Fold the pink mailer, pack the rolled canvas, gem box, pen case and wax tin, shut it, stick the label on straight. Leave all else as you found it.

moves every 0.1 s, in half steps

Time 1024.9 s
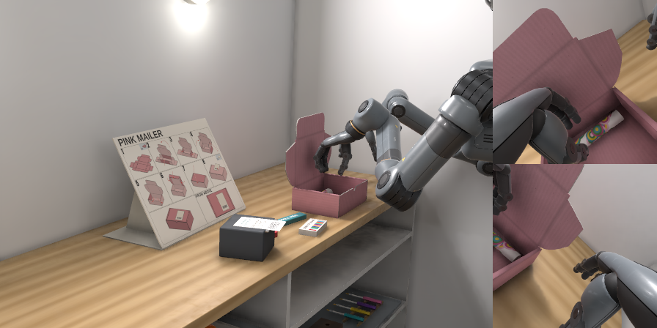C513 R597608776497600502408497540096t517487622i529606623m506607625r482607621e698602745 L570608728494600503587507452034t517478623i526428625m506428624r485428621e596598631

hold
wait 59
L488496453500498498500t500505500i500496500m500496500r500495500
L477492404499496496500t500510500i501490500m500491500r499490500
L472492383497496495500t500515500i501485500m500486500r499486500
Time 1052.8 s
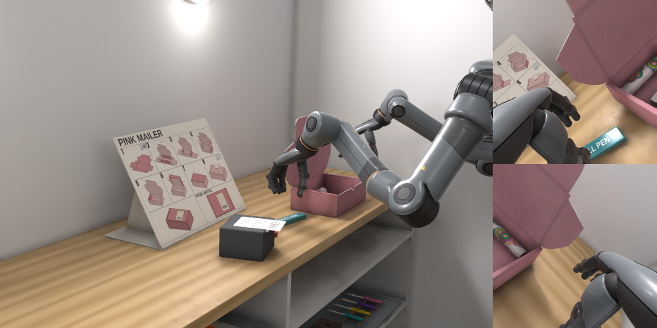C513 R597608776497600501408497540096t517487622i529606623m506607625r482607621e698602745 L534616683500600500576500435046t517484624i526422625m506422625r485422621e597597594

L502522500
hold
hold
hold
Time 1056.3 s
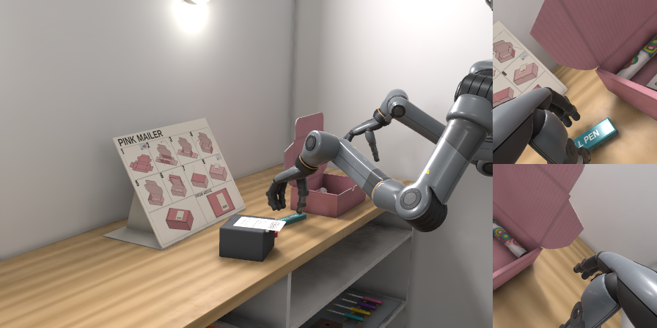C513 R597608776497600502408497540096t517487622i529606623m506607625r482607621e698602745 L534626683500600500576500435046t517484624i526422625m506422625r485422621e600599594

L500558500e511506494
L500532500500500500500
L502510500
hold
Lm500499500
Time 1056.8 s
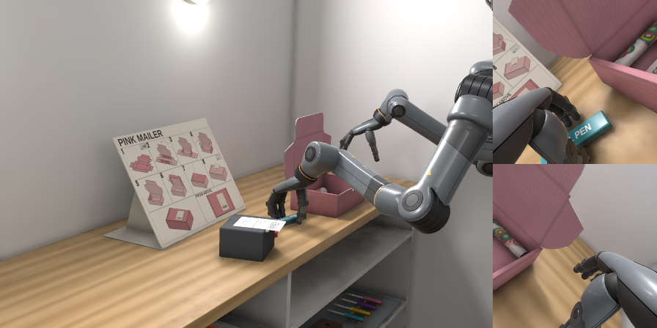C513 R597608776497600502408497540096t517487622i529606623m506607625r482607621e698602745 L534633683500600500576500435046t516484624i526422625m506422625r485422621e602599593

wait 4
Lt501498500i500502500m500502500r500503500
Lt500492500i499508500m500508500r501508500
Lt500488500i499512500m500512500r501512500
Li499512500m500512500r501512500
Lt501488500i499506500m500505500r501506500
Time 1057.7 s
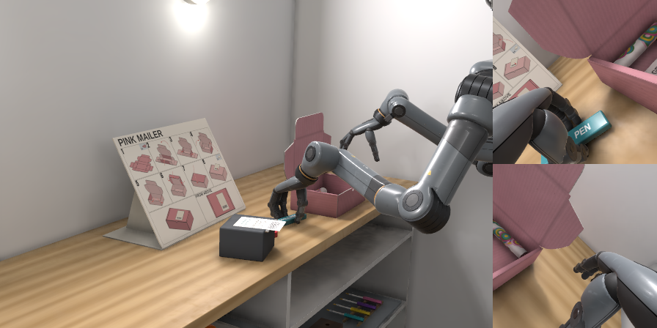C513 R597608776497600502408497540096t517487622i529606623m506607625r482607621e698602745 L534633683500600500576500435032t516479624i526431625m506431625r485431621e602599593

Lt501495500i500505500m500505500r500504500
Lt501496499i500502500m500501500r500505499
L498506500t501492498i500504499m500502499r500503499
Lt501486496i500506497m500502498r500503499
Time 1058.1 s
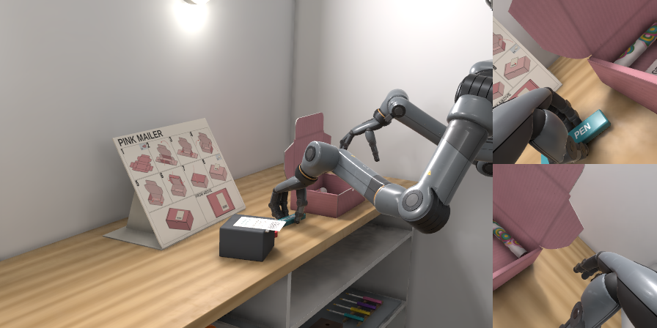C513 R597608776497600502408497540096t517487622i529606623m506607625r482607621e698602745 L534633683500600500576500435025t516477624i525435625m506435625r486437621e601599593

hold
Lt501484496i499508498m500504499
hold
hold
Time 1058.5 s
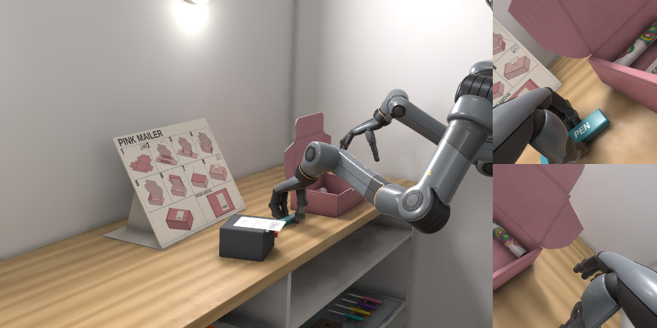C513 R597608776497600502408497540096t517487622i529606623m506607625r482607621e698602745 L534633683500600500576500435023t516476623i525436624m506436624r486437621e602599593

hold
hold
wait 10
L498458500
L500410498
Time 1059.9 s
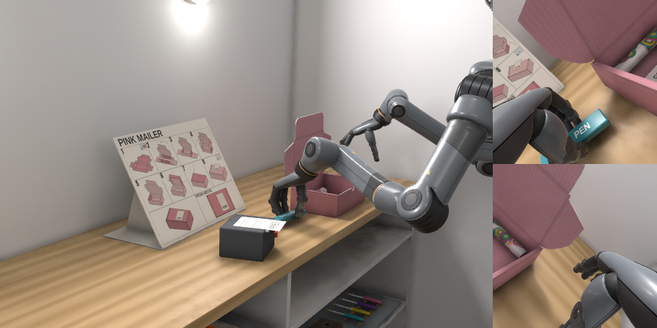C513 R597608776497600502408497540096t517487622i529606623m506607625r482607621e698602745 L534630683500600500576500435023t516476623i525436625m506436624r486437621e601599593

L503386492
L511392484500498500500
L527428474500490500500
L541468475500484500500
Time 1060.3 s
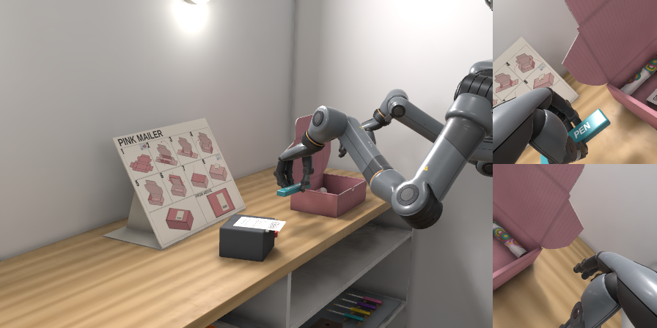C513 R597608776497600502408497540096t517487622i529606623m506607625r482607621e698602745 L538609679500600500579501439023t516476623i525436625m506436624r486437621e597596592

L552492515498486500500
L559500566498492500500
L560500594500496500500
L559502604500496500500
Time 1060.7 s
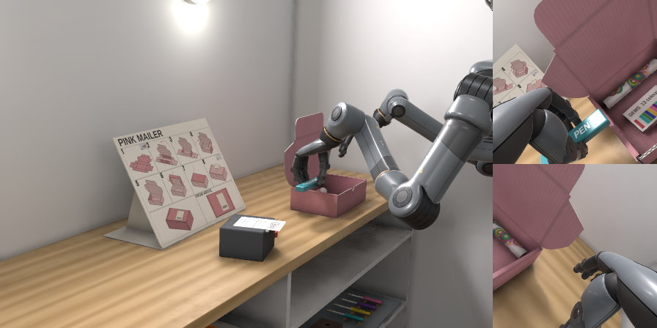C513 R597608776497600502408497540096t517487622i529606623m506607625r482607621e698602745 L551608693500600500583500444023t516476623i525436625m506436624r486437621e598599599

L559500604500496500500
L559500602500496498500
L559504600500496498500
L556512593500496500500e500494577
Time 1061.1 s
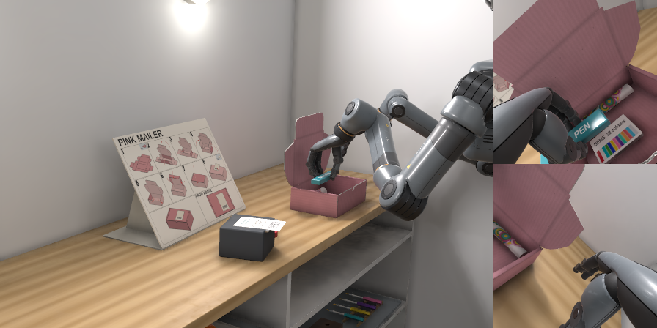C513 R597608776497600502408497540096t517487622i529606623m506607625r482607621e698602746 L564609715500600500584500446023t516476623i525436625m506436624r486437621e596600619

L541536568
L523562541502498500500t500485497
L509572516
L502566500
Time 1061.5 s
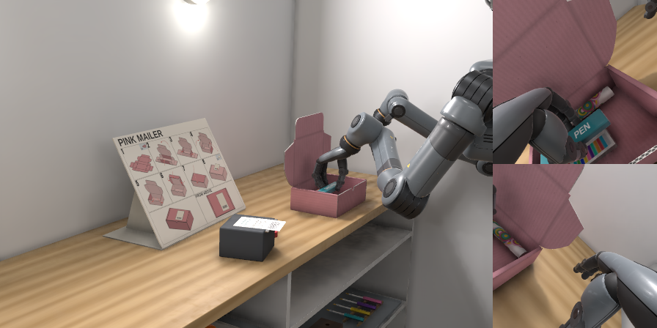C513 R597608776497600502408497540096t517487622i529606623m506607625r482607621e698602745 L568622723500600500585500448023t516476624i525436625m506436624r486437621e599601625

L500554498
L500540500500500500500
L500522500
hold
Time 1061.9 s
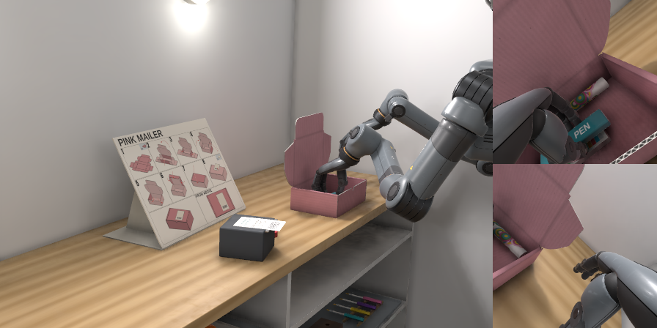C513 R597608776497600502408497540096t517487622i529606623m506607625r482607621e698602745 L568628723500600500585500448023t516476624i525436625m506436624r486436621e601602623

hold
hold
hold
hold
hold
hold
L500500500
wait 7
Lt501490498i500505499m500503500r500502499
Lt500497500i500502500m500501500r500501500
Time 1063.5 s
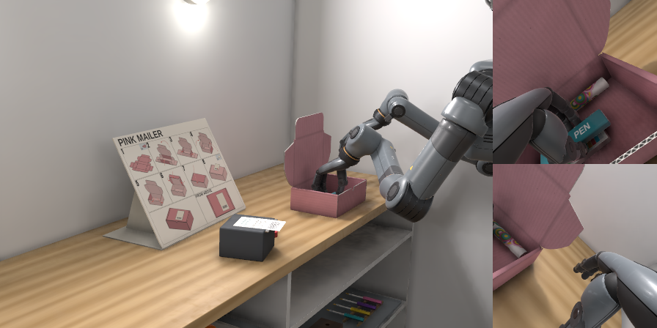C513 R597608776497600502408497540096t517487622i529606623m506607625r482607621e698602745 L568628723500600500585500448023t516476624i525436625m506436624r486436621e601602623

Lt500501500i500499500m500499500r500499500
Lt500501500i500499500r500498500
Lt500501500i500498500m500498500r500498500
Lt500502500i500497500m500497500r500497500
Lt500506500i501491500m500492500r499492500
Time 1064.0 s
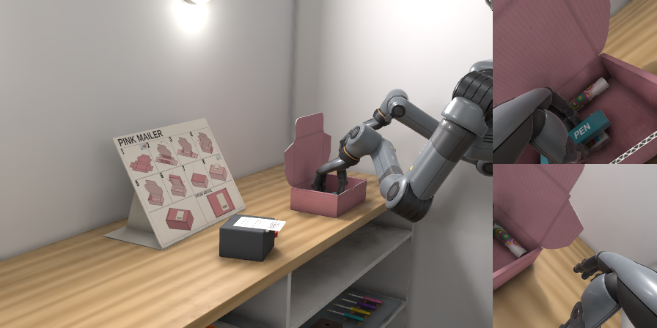C513 R597608776497600502408497540096t517487622i529606623m506607625r482607621e698602745 L568628723500600500585500448028t516478624i525434625m506434625r486434621e601602623

Lt501505500i501490500r499492500
Lt501501500i501490500
Li500497500
Li500501500
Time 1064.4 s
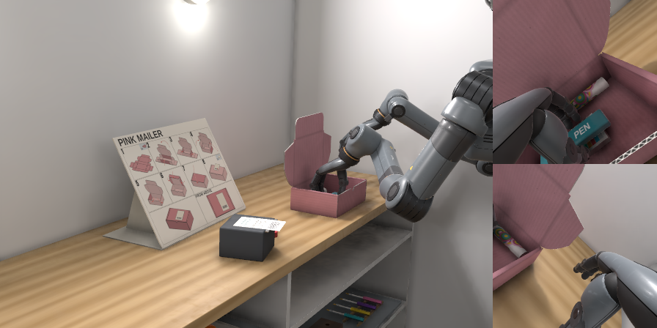C513 R597608776497600502408497540096t517487622i529606623m506607625r482607621e698602745 L568628723500600500585500448040t516481624i526424625m506427625r485426621e601602623

Li500503500
L500494500
L500472500
L500444500
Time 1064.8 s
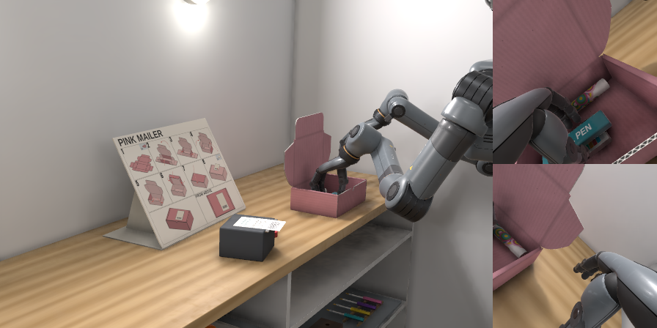C513 R597608776497600502408497540096t517487622i529606623m506607625r482607621e698602745 L568627723500600500585500448038t517481624i526426625m506427625r485426621e601602623

L500412500
L500400500
L500434500
L500478500
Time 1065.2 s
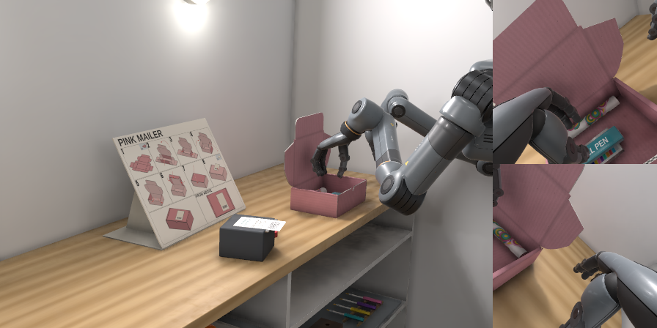C513 R597608776497600502408497540096t517487622i529606623m506607625r482607621e698602745 L568609723500600500585500448038t517481624i526427625m506427625r485426621e598600629

hold
hold
hold
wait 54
Lt500501500i500498501m500499500
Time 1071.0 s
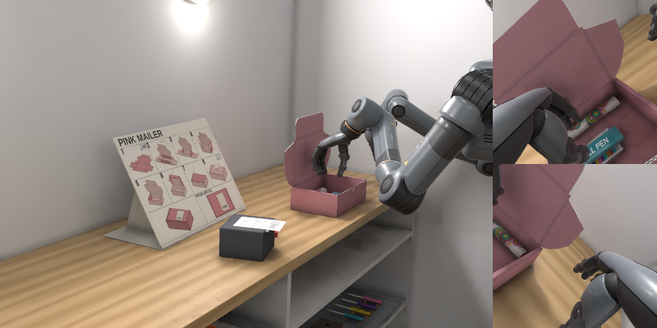C513 R597608776497600502408497540096t517487622i529606623m506607625r482607621e698602745 L568608723500600500585500448038t517481624i526426625m506426625r485426621e598600629

Lt500508501i501489502m500494501r501506498
Lt500520501i502481502m500483502r502523485
Lt500528498i503473498m500473500r502533464
Lt501524497m500473499r501525455
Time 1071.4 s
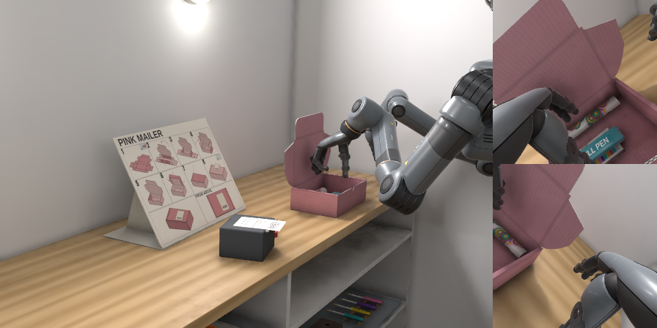C513 R597608776497600502408497540096t517487622i529606623m506607625r482607621e698602745 L568608723500600500585500448082t516503624i528403626m506406626r487455597e598600629

Li501487497m500482498r500512465
Lt500507498i501494498r500500482
Lr500501493
Lr500500495
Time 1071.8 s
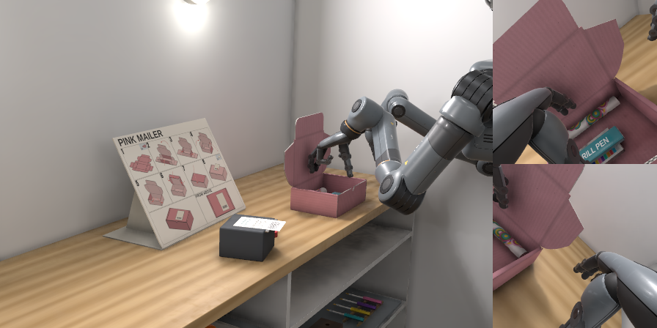C513 R597608776497600502408497540096t517487622i529606623m506607625r482607621e698602745 L568608723500600500585500448096t517513622i529394623m506393625r487460570e598600629

hold
hold
hold
hold
R514498511 L477496457t500490502i499508502m500503500
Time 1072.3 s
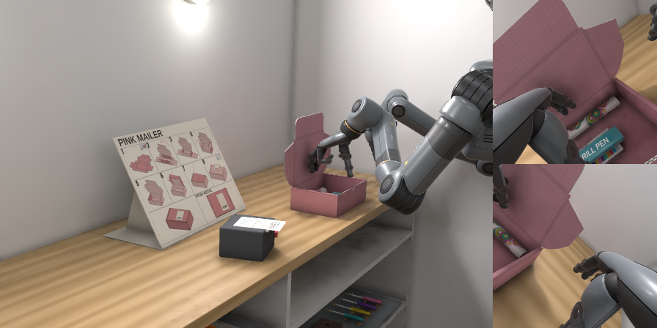C513 R597608776497600502408497540096t517487622i529606623m506607625r482607621e698602745 L568608723500600500585500448096t517513622i529394623m506393625r487460567e598600629

R531494522 L452494414t500485502i499513502m500508500e491506425
R537492523 L441492396t500483502i498516501m500512500
R533492518 L441490396t500487500i499512500m500512500
R522498514 L443492400t500490500i499510500m500512500
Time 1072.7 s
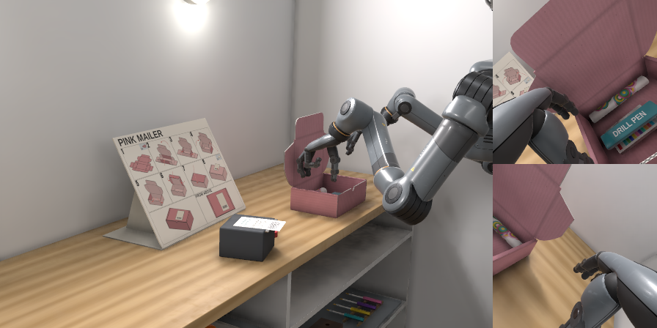C513 R604607781497600502408496540096t517487622i529606623m506607625r482607621e703601746 L555607700500600500585500448069t517494624i527411625m506406625r487460567e597601612

L442494402t500494500i500504500m500512500
L438496405i500504500m500505500
L433496407m500505500
R498498498 L429498410t500496500i500501500m500500499r500500499
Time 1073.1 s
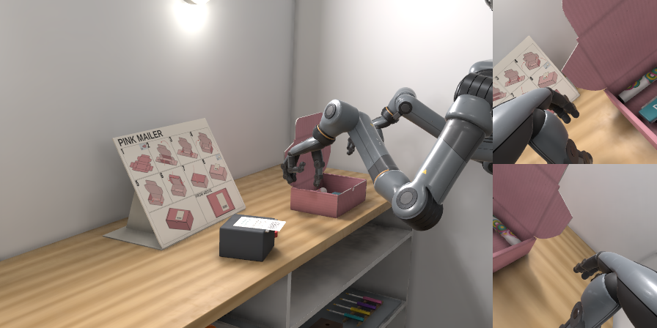C513 R605607781497600502408497540096t517487622i529606623m506607625r482607621e704601746 L541606680500600500585500448058t517490624i527416625m506415625r487460567e599599597

L426498412t500492500i500502500m500502500r500500498
L424500413t500500499i500501500r500500499e499478451
L424502415t500497500i500504500m500505500
L427510420t500504500i500500499m500501500r500500501
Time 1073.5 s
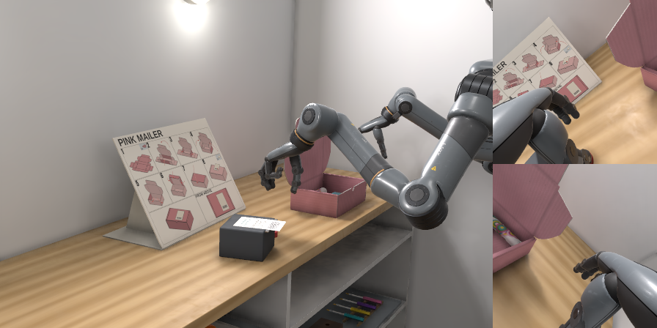C513 R605607781497600502408497540096t517487622i529606623m506607625r482607621e704601746 L525606661500600500585500448052t517486624i527418625m506418624r487460566e599595586

L438522428i500499500
L460552452i500498500m500499500
L482574478
L497556495
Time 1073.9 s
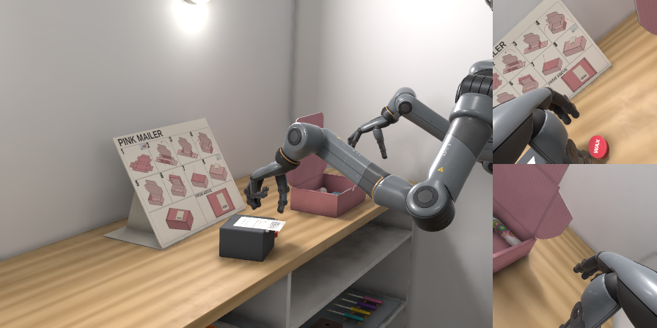C513 R605607781497600502408497540096t517487622i529606623m506607625r482607621e704601746 L517616652501600500585499448055t517489624i527417625m506417624r487460567e602594582

hold
hold
hold
L500500500
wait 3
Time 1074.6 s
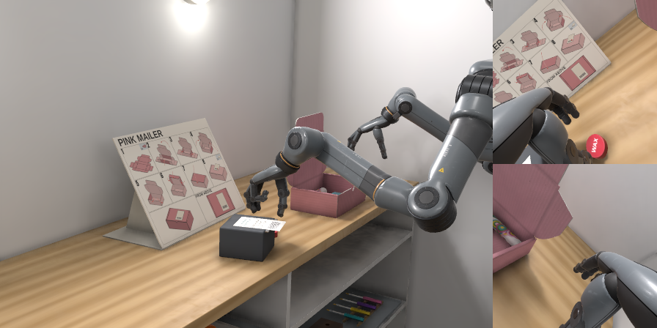C513 R605607781497600502408497540096t517487622i529606623m506607625r482607621e704601746 L517619652500600500585500448056t517489624i527417625m506417624r487460567e603595582

hold
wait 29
L504534499
L508568499
L506572499
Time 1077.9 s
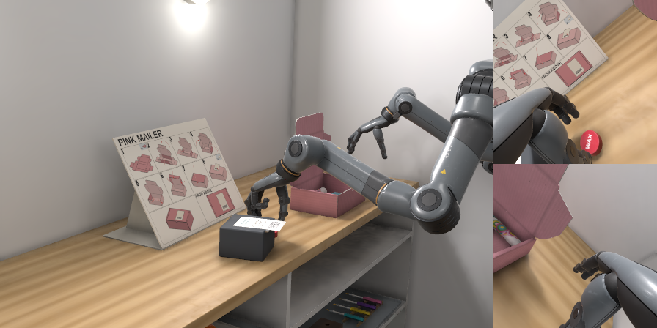C513 R605607781497600502408497540096t517487622i529606623m506607625r482607621e704601746 L518626652500600500585500448056t517489624i527417625m506417624r487460567e605596582

L502556500
L500532500
L500512500
hold
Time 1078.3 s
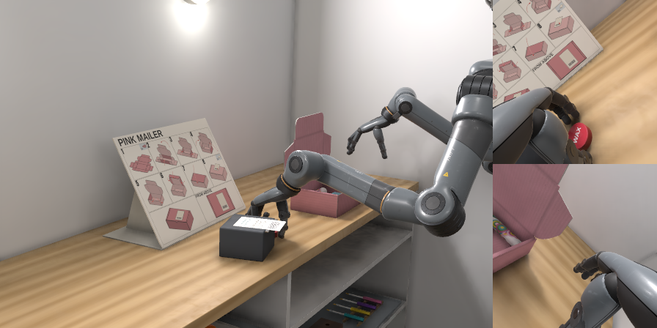C513 R605607781497600502408497540096t517487622i529606623m506607625r482607621e704601746 L518633652500600500585500448055t517489624i527417625m506417624r487460567e607598583

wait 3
R500500500
Lt500501500
Lt500498500i500502500m500502500
Lt500492500i499508500m500508500
Lt500488500i499512500m500512500
Lt500488500i499512500m500512500
